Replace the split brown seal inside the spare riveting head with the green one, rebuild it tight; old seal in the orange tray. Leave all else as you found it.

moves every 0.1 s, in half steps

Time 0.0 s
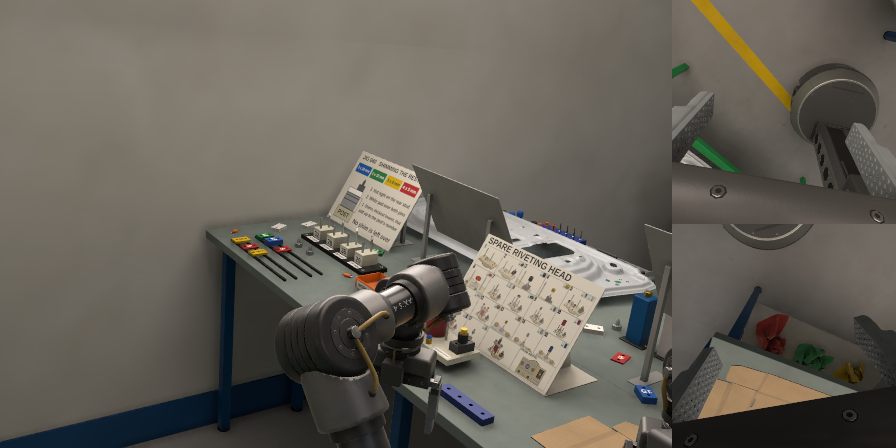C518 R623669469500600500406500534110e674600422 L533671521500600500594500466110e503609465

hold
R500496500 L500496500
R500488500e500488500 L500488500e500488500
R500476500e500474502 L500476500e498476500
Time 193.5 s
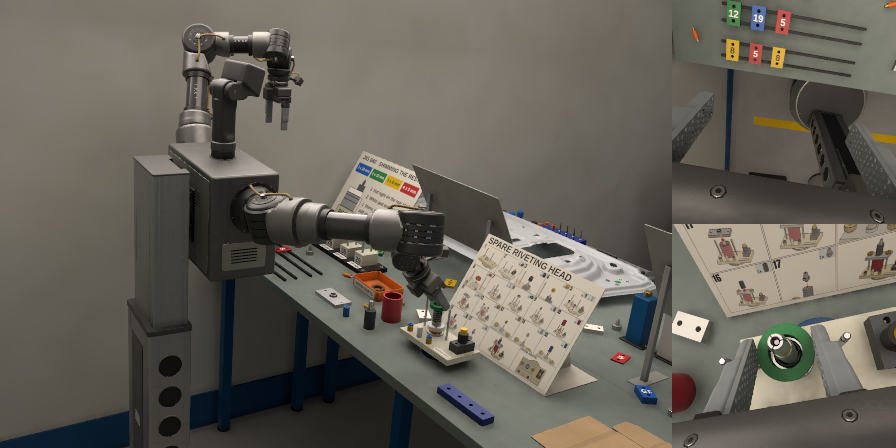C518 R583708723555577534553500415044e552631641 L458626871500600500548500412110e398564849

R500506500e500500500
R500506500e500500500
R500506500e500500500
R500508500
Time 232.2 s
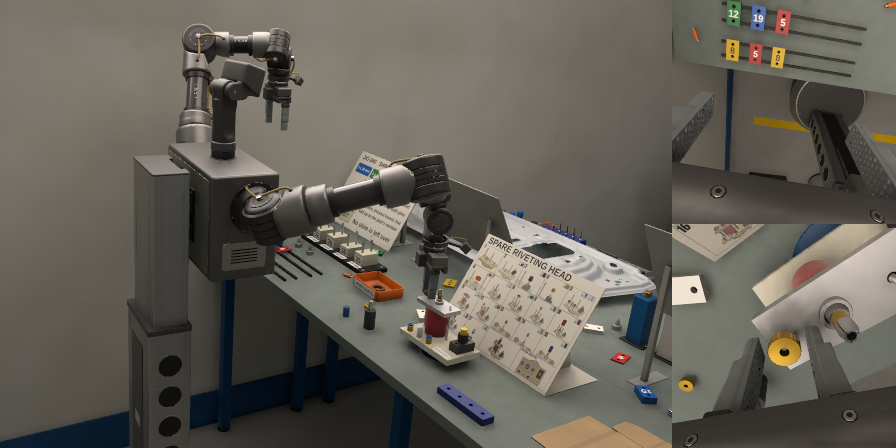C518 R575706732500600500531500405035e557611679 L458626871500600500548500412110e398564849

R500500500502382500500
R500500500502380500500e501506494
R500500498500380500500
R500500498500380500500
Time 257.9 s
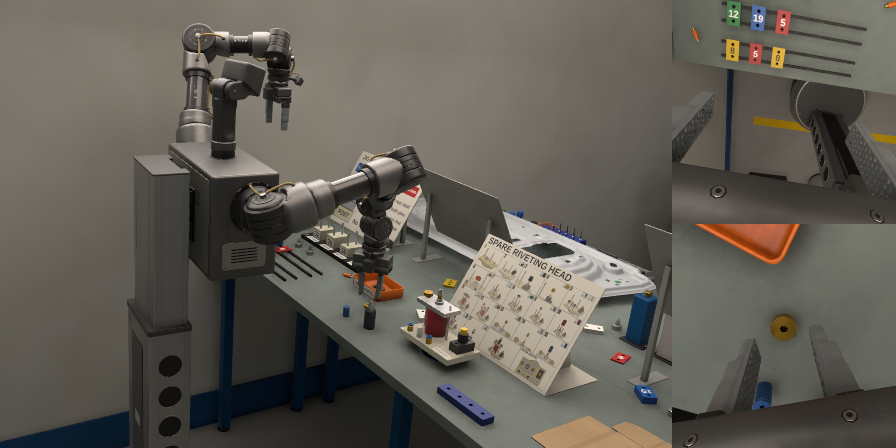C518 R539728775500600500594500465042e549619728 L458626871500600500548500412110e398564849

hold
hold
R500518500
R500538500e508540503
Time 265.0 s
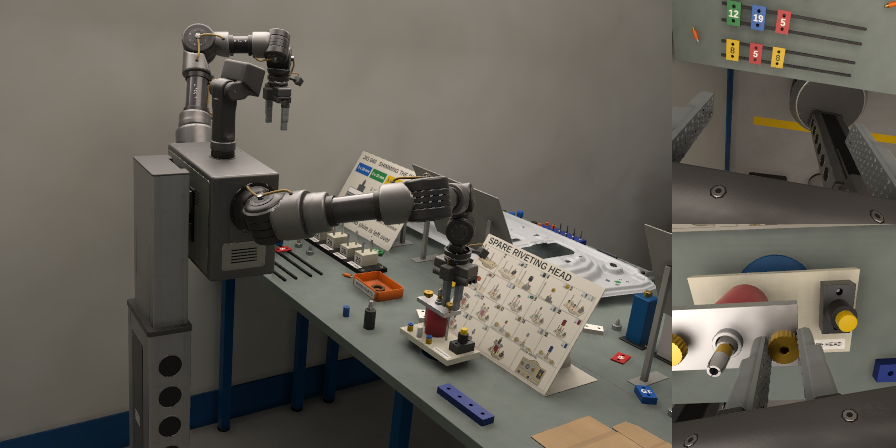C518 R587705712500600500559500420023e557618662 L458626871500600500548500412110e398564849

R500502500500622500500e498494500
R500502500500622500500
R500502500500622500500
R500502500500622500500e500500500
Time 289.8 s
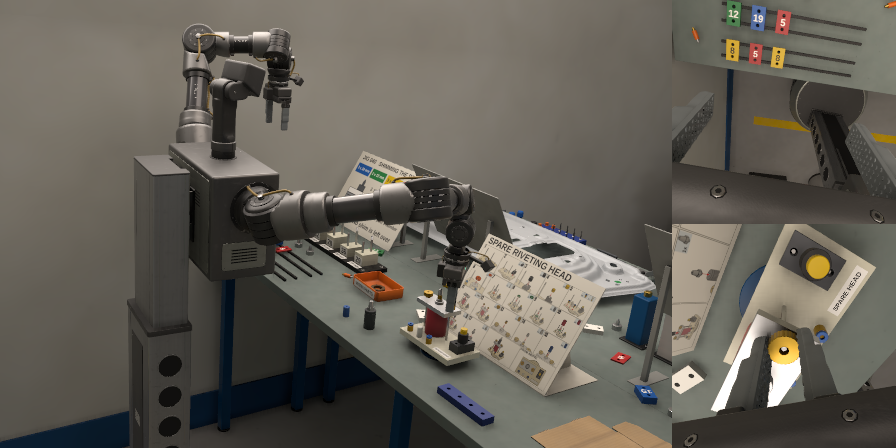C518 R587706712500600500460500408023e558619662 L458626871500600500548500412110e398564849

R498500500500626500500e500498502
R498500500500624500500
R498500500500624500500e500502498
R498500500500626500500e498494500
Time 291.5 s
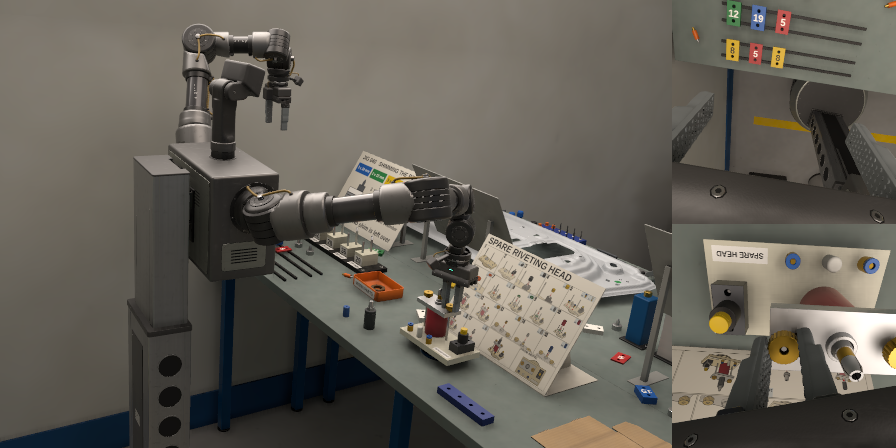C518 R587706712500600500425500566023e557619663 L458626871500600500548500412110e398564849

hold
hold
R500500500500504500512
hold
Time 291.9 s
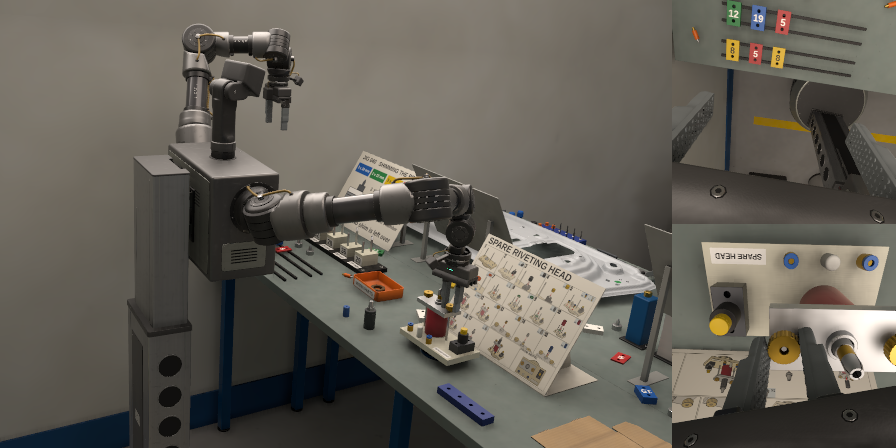C518 R587706712500600500427500569025e558619663 L458626871500600500548500412110e398564849

hold
hold
R500488500
R500468500
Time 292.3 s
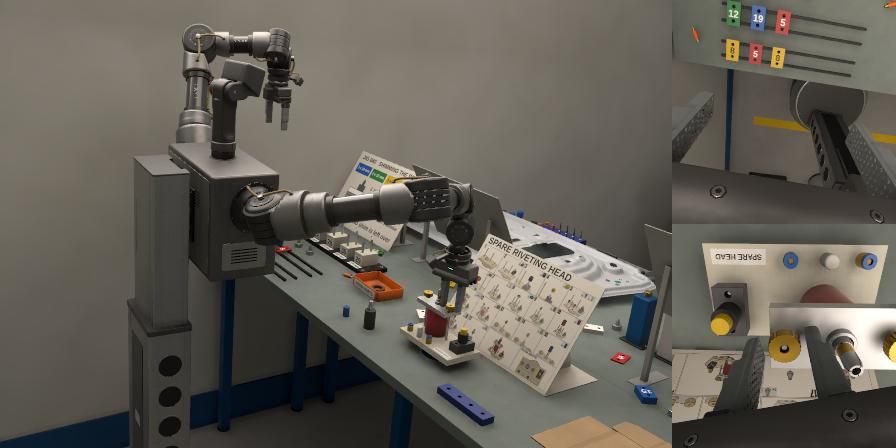C518 R587705712500600500428500569035e557618662 L458626871500600500548500412110e398564849

R498448500500492500500e488460499
R496434500500478500500e482442504
R495436509500454500500e481442508
R488450518500430500500e486456516
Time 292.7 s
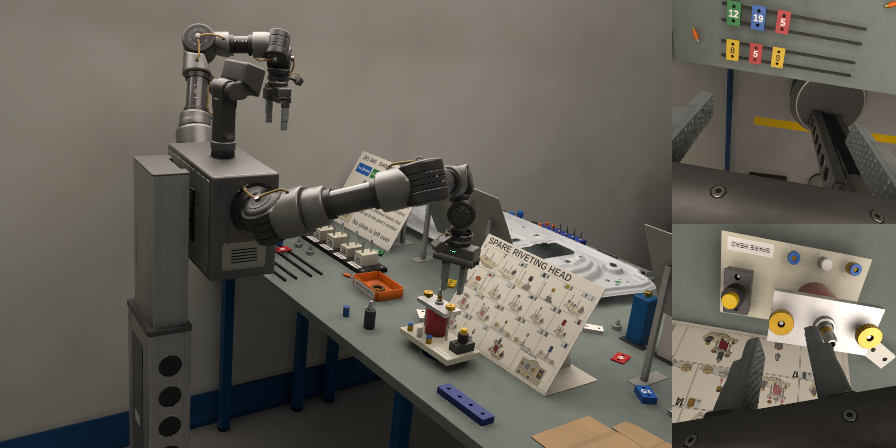C518 R587692713500600500414500551035e554609663 L458626871500600500548500412110e398564849

R481470530500416500500e490468521
R475486543500410500500
R470494552500410500500
R466498556500408500500
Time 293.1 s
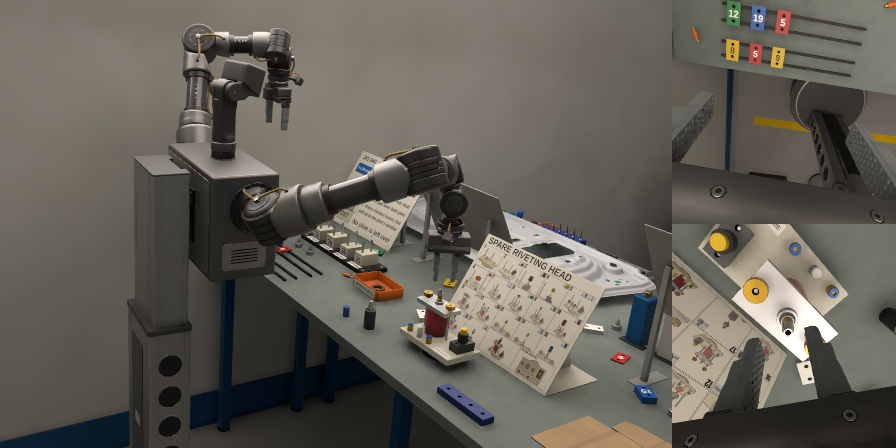C518 R581690722500600500400500491035e553604669 L458626871500600500548500412110e398564849

R466502552500408500500
R469510546500410500500
R478520535500414500500
R488532522500418500500
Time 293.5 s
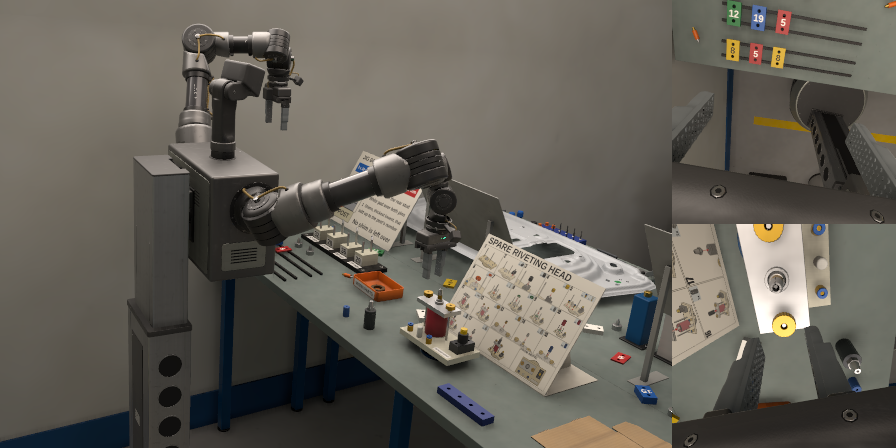C518 R576691730500600500421500439035e554602676 L457626871500600500548500412110e398564849

R493544511500438500500
R497552504500470500500
R500554500
R500548498
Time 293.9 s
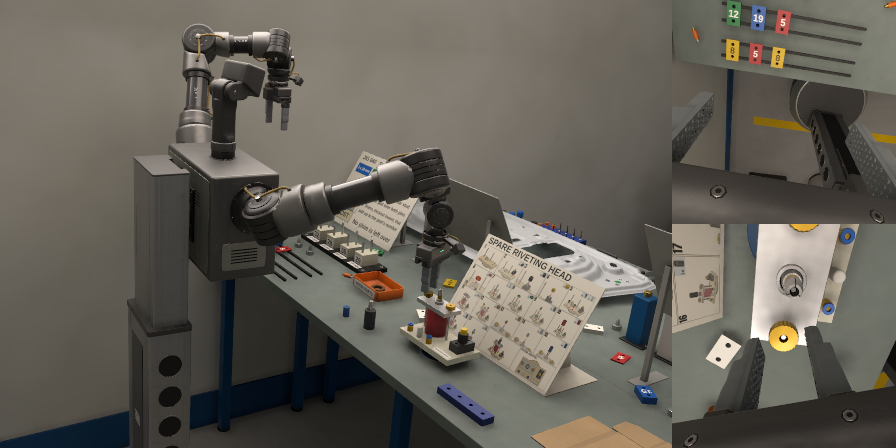C518 R575703732500600499441500419035e556607678 L458626871500600500548500412110e398564849

R500534500502500500500
R500516500
R500504500500500500479
hold
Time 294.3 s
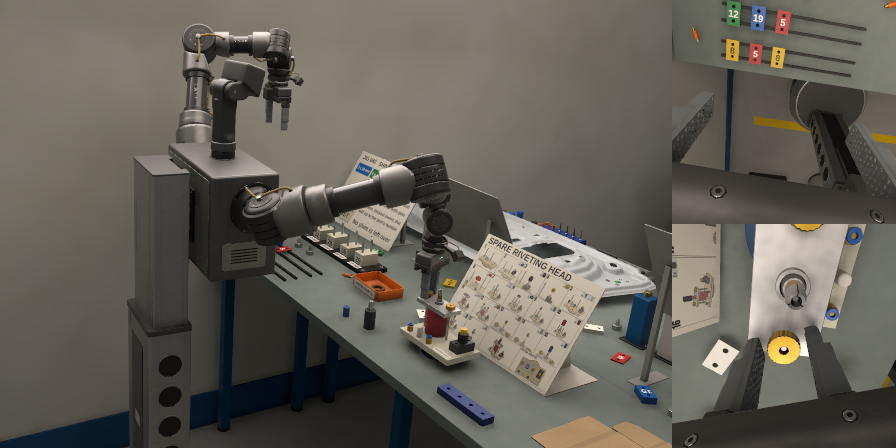C518 R575706732500600500441500419035e557610678 L458626871500600500548500412110e398564849

hold
hold
hold
hold
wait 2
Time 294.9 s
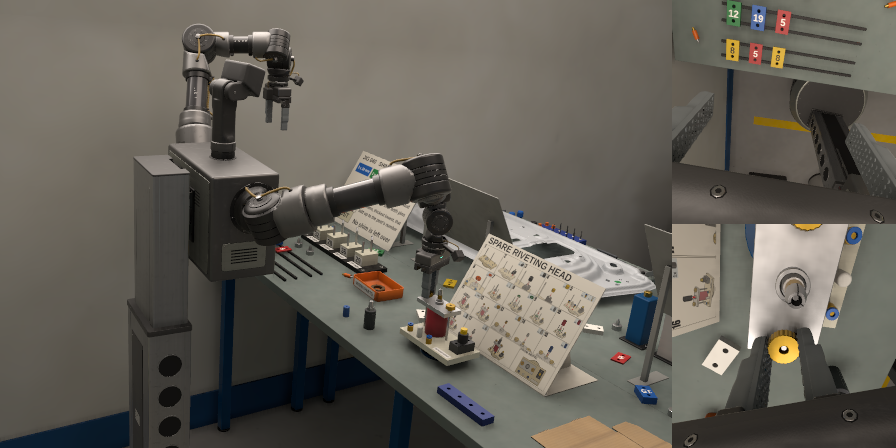C518 R575706732500600500441500419023e557610679 L458626871500600500548500412110e398564849

R500500500500530500500
R500500500500554500500
R500500500500544500500
hold
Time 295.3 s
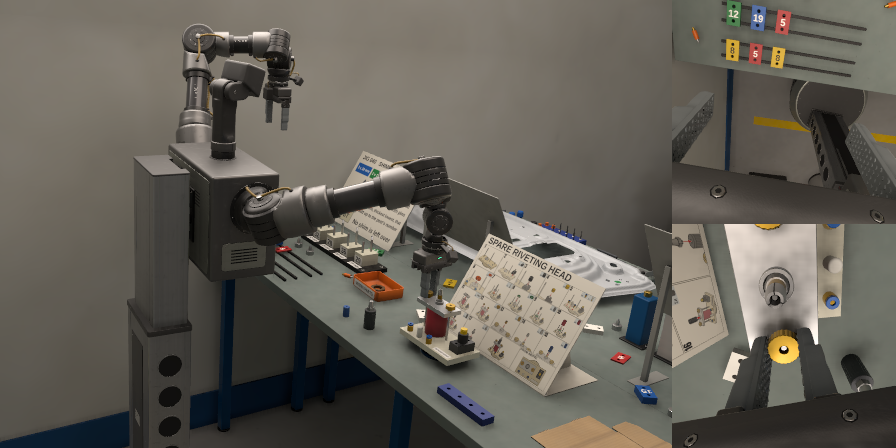C518 R575706732500600500423500436023e558612678 L458626871500600500548500412110e398564849

hold
hold
R500500500500540500500
R500500500500572500500
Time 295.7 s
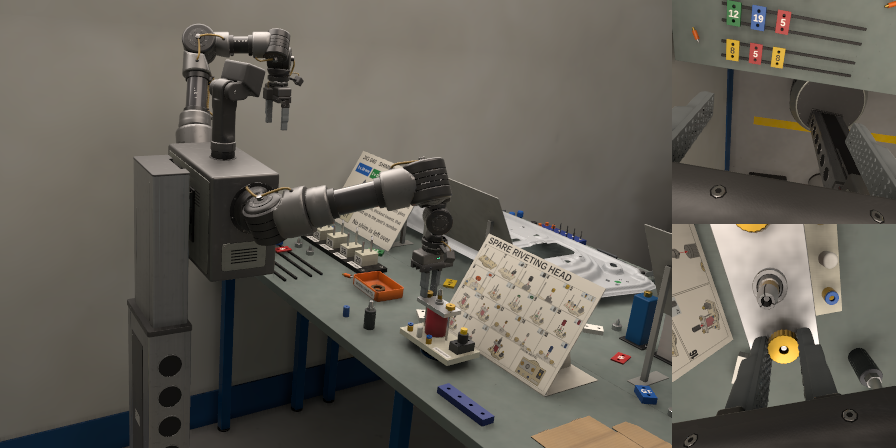C518 R575706732500600500417500444023e558612678 L458626871500600500548500412110e398564849

R500500500500560500500
hold
hold
hold
R500500500500516500500
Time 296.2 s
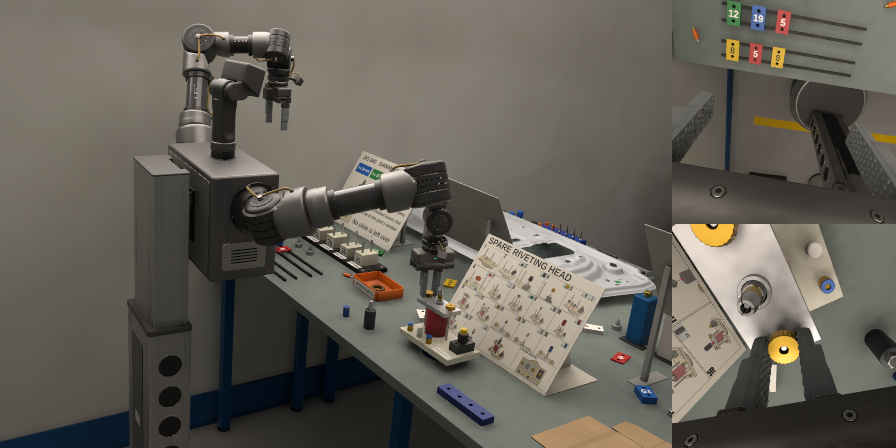C518 R575706732500600500406500466023e558614677 L458626871500600500548500412110e398564849

R500500500500530500500
R500500500500526500500
hold
hold
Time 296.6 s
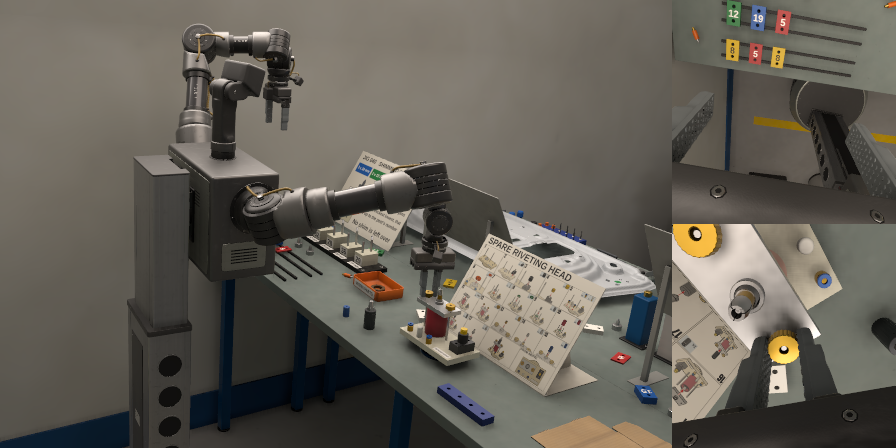C518 R575706732500600500402500479023e558614677 L458626871500600500548500412110e398564849

R500500500500502500512
hold
hold
hold
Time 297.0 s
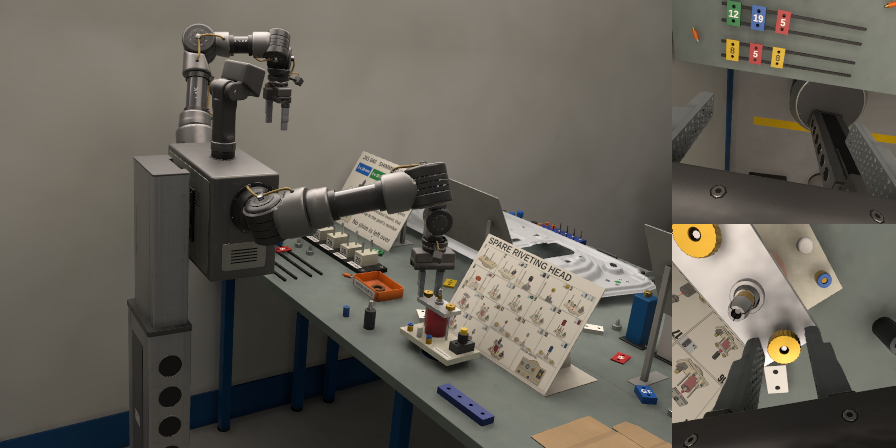C518 R575706732500600500402500480035e558615677 L458626871500600500548500412110e398564849

R500496498
R498478498
R498454500502498500500e489468495
R494432503502482500500e483452496
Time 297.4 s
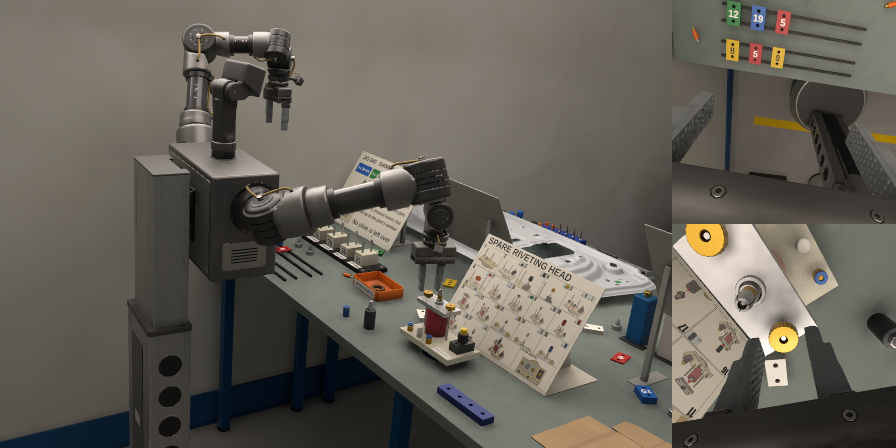C518 R575700732500600500402500478035e558612676 L458626871500600500548500412110e398564849

R487424508500462500500e480446500
R458440523500438500500e481454512
R430466539498418500503e485464524
R411488549498408500500e488472538
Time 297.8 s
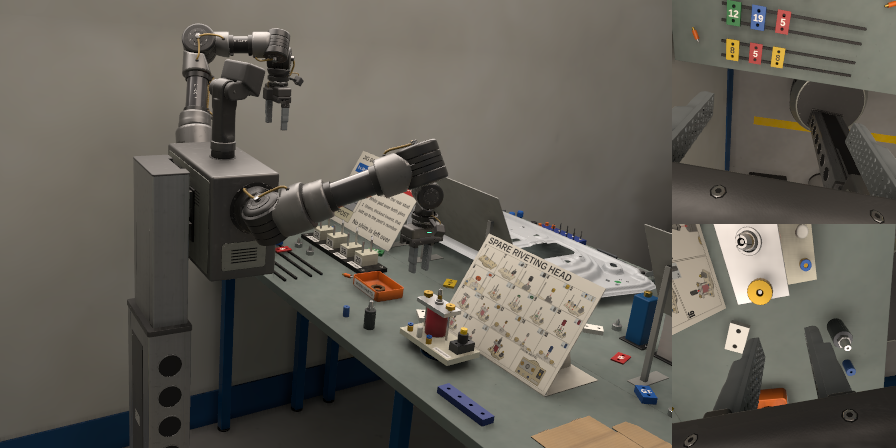C518 R565690737500600500423500436035e554602678 L458626871500600500548500412110e398564849

R406496554500406500500e489476546
R400500554500404500500e490478552
R401504552500406500500e489482558
R407508549500408500500e489488562
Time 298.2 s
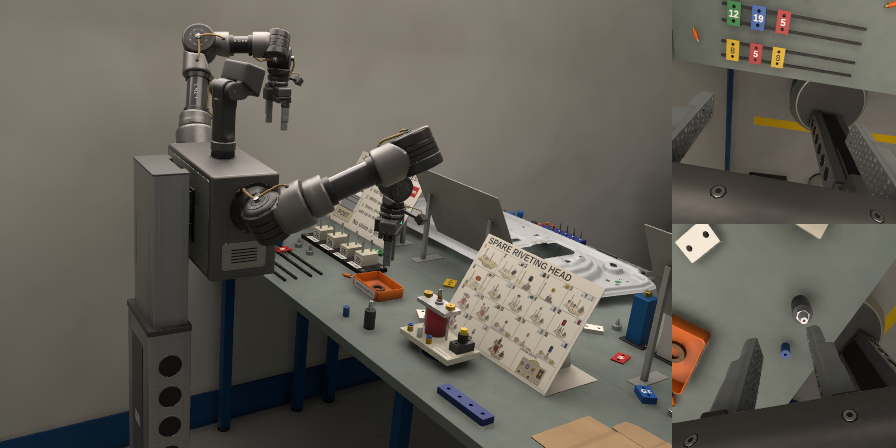C518 R545690748501600500480500402038e551598689 L458626871500600500548500412110e398564849

R415516546500406502500e490494566
R424528541500406502500e492504565
R434540536500406502500e496514565
R443550531500406500500e498524565
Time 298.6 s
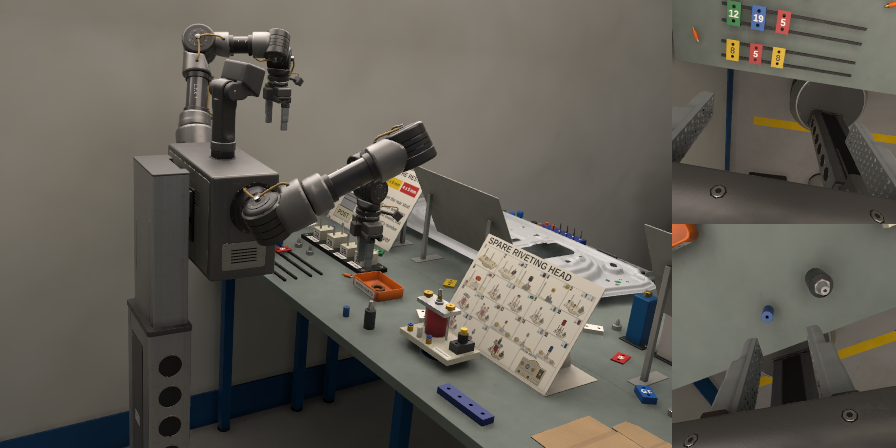C518 R530696756500600500545500411038e549598703 L458626871500600500548500412110e398564849

R455558526500406500500e501532562
R464572520500406500500e505546558
R474582515500406502500e508554551
R483592508500408502500
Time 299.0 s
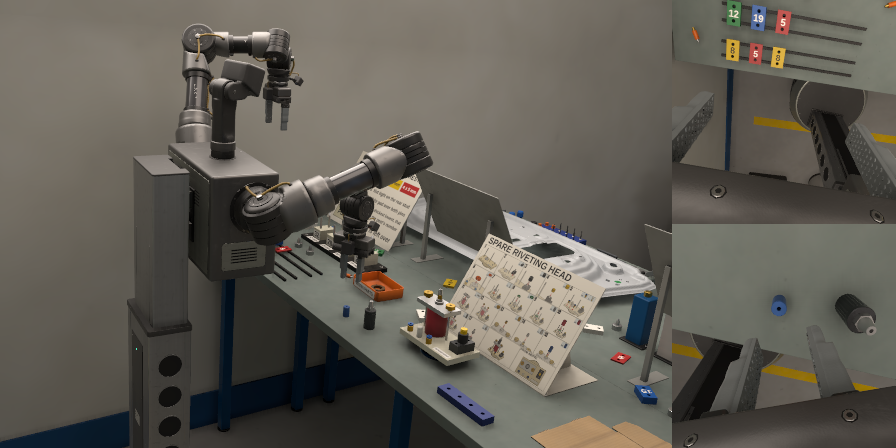C518 R523712760500600500591500458038e550607715 L458626871500600500548500412110e398564849

R491594505502412500500
R496580502502428500500
R498556500500450500500
R500530498500474500500
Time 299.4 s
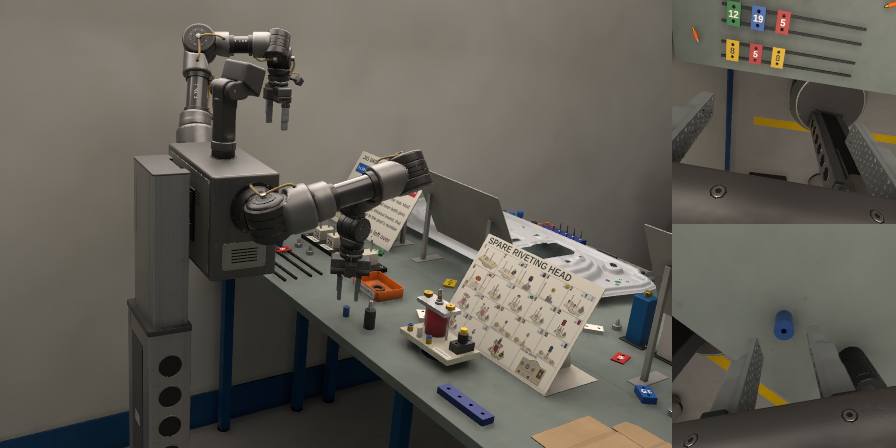C518 R522727760500600500600500502038e552619721 L458626871500600500548500412110e398564849

hold
hold
hold
hold
R500512500
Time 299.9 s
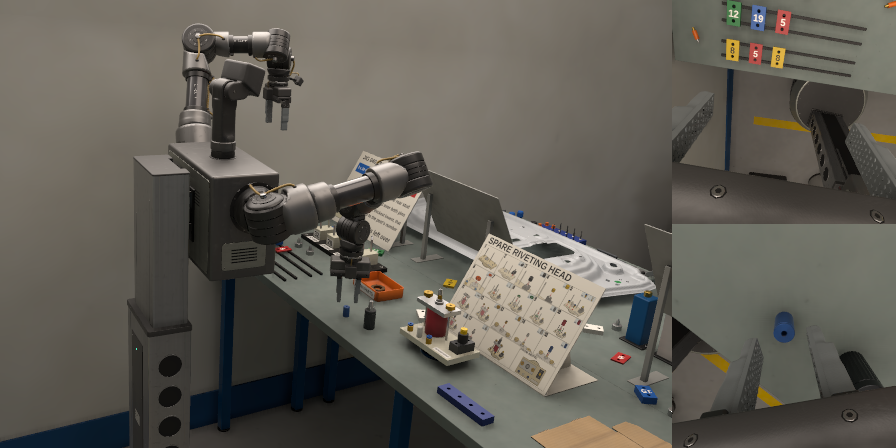C518 R522727760500600500600500504038e552620721 L458626871500600500548500412110e398564849

R500524500
R500536500
R502538500
R500536500
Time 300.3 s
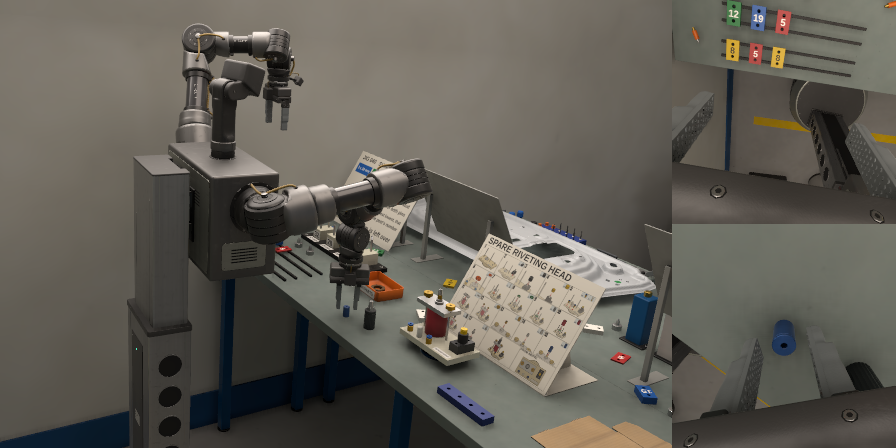C518 R522733760500600500600500504038e553626723 L458626871500600500548500412110e398564849

R500528500
R500516500e497508508
R500506500
hold
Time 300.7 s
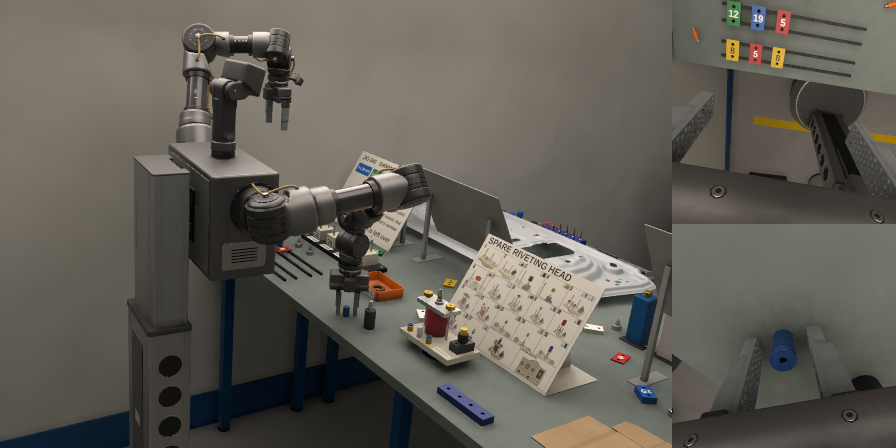C518 R522737760500600500600500504038e553629724 L458626871500600500548500412110e398564849

R500500500500500500462
hold
hold
hold
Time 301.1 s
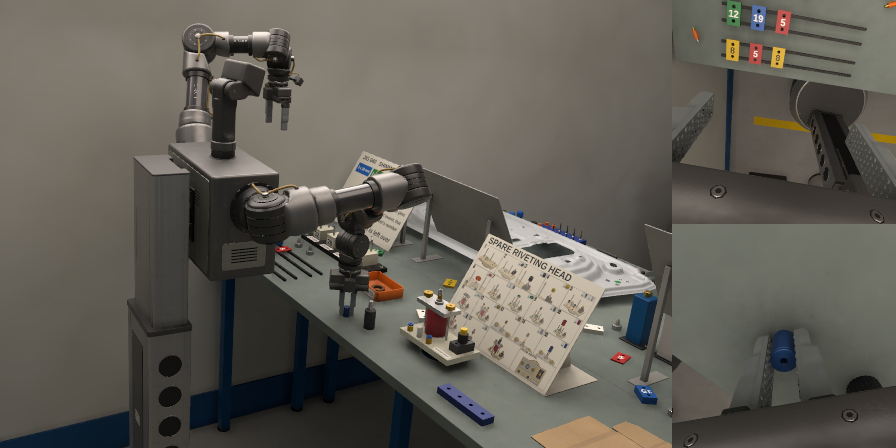C518 R522737760500600500600500504018e553629724 L458626871500600500548500412110e398564849

hold
hold
R500478500
R500456500
R500430500500504500500
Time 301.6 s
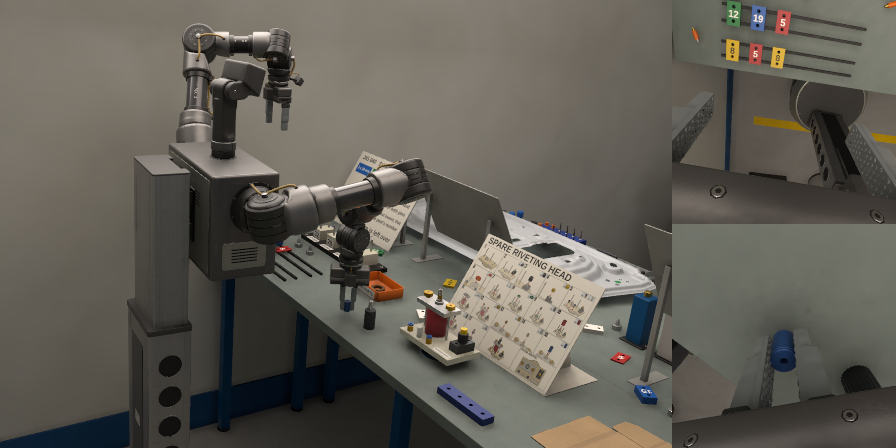C518 R522732760500600500600500503018e553625723 L458626871500600500548500412110e398564849

R498414498500508500500
R500398498500518500500
R503392496500526500500e482412464
R515392490500532500500e482412452
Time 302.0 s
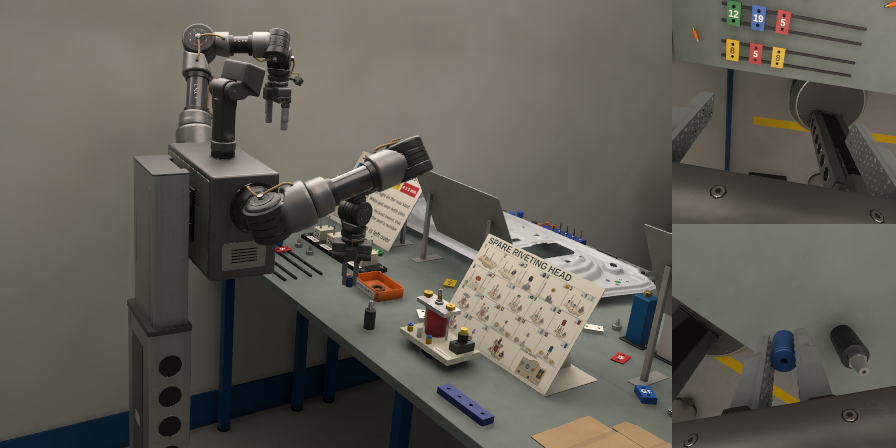C518 R522714760500600501600500492018e550609717 L458626871500600500548500412110e398564849

R526394483500534500500e484420437
R545406469498536500500e491436423
R560420459498538500500e496452414
R577440451500540502500e501470409
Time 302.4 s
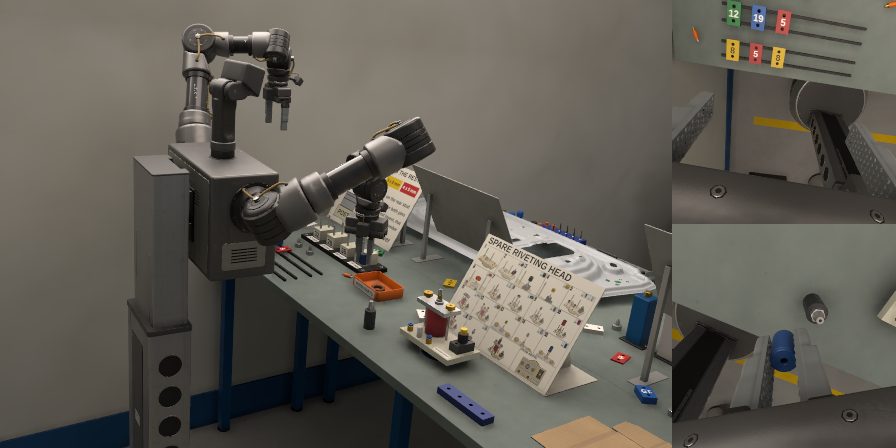C518 R532692753500600500593500464018e548596702 L458626871500600500548500412110e398564849

R586460443500536500500
R593478439500534500500
R593490439500532500500
R593498439498530500500
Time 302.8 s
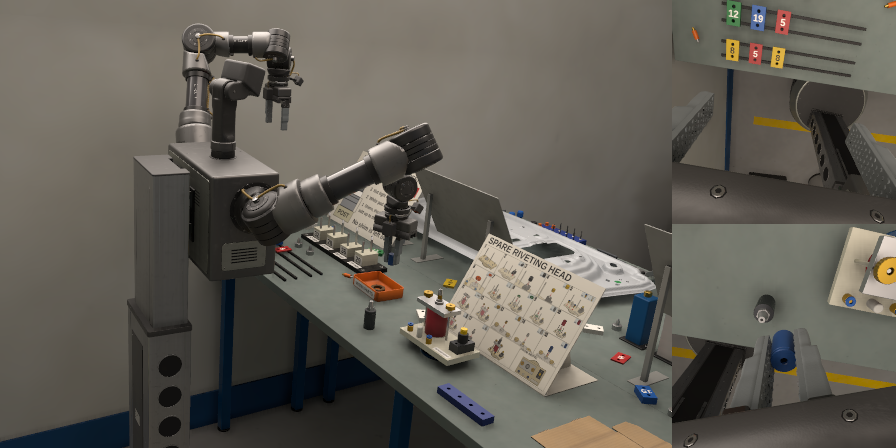C518 R551688741499600501582501443018e550595684 L458626871500600500548500412110e398564849

R593500439498528498500e504510445
R593500439500528498500e502510451
R593500439500528498500e503512455
R591504439500528498500e504516465
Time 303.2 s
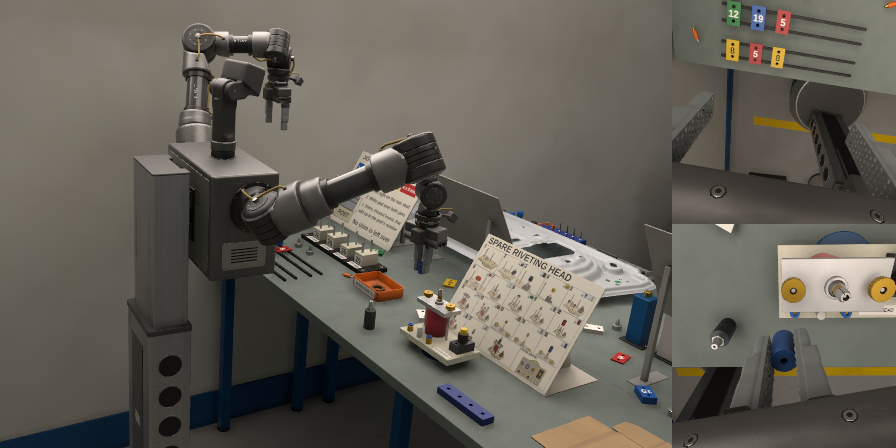C518 R571688729500600500569501427018e551598674 L458626871500600500548500412110e398564849

R586512443500528498500
R560524461500524498500
R530534480498518500500
R509526495
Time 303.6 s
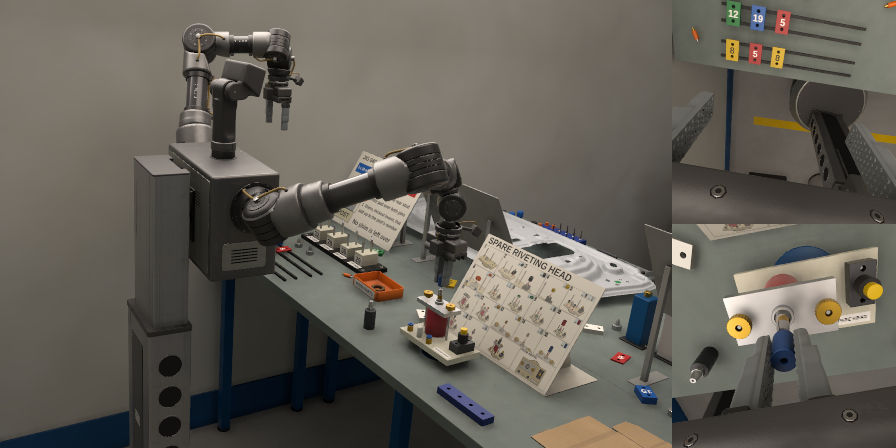C518 R581693721499600500557500418018e553603670 L458626871500600500548500412110e398564849

R500510502500504498500
hold
hold
hold
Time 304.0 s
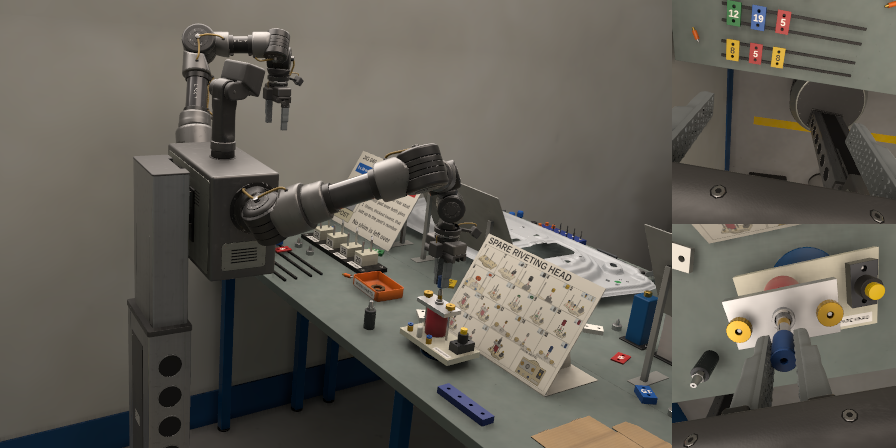C518 R581694722501600500556500417018e553603670 L458626871500600500548500412110e398564849

hold
hold
R500504500
R500508500
